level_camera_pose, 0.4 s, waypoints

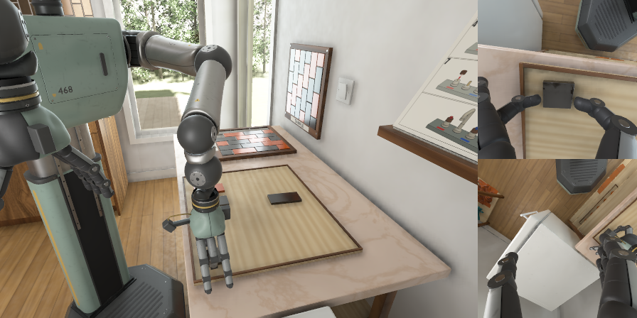R -268 231 315, 0 100 0, 51 0 86, 126, tips 0 -75 145, 23 74 147, 0 74 147, -23 74 147. L -72 495 489, 0 100 1, -29 -1 96, 47, tips 0 33 129, 23 -102 129, 0 -31 131, -23 -103 129. Base. Camera 520, 0 44 90, 100 0 0
R433558329500600500551500586126t500500500i500500500m500500500r500500500 L482624372500600501471499596047t500500500i500500500m500500500r500500500 B500500500

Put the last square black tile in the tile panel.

L482624373501600500471500596047
